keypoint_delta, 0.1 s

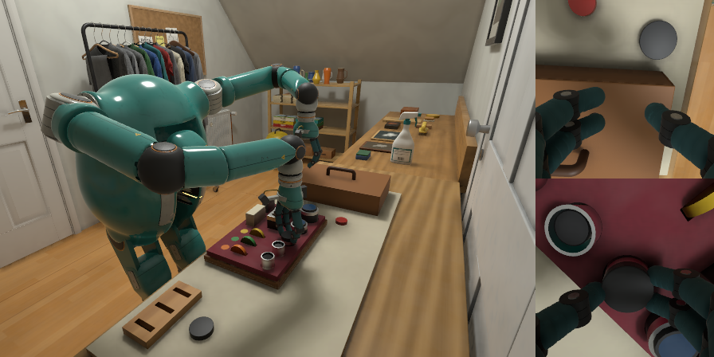R 51 437 684, 0 100 -1, -40 1 92, 30, tips 0 -23 144, 12 25 146, -12 23 146. L 126 343 1007, 0 100 0, -87 0 49, 30, tips 0 24 145, 12 -23 147, -12 -23 147. Base. Camera 508, -1 37 93, 100 2 0

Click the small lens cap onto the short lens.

R500494500492500515504499487t500530486i500474491m500477491 L500500500497499502505499497t500500500i500500500m500501500 B500500500
